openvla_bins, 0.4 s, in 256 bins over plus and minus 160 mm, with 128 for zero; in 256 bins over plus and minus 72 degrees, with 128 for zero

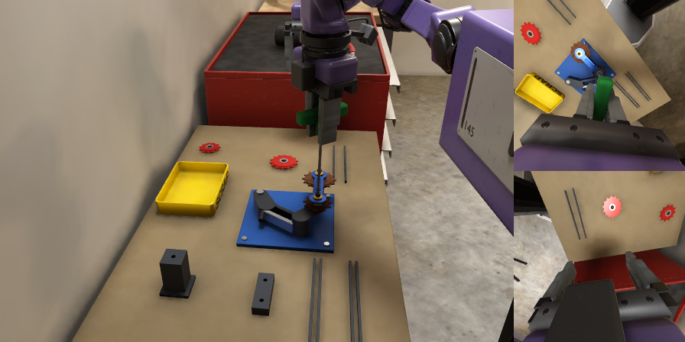R 120 -222 972, 3 86 51, -99 -4 14, 94. L 98 -61 715, 3 86 52, 46 45 -77, 21. Base. Camera 506, -3 -86 -51

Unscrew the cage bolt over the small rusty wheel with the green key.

128 128 128 128 128 128 255 128 123 125 128 137 133 0 128 128 128
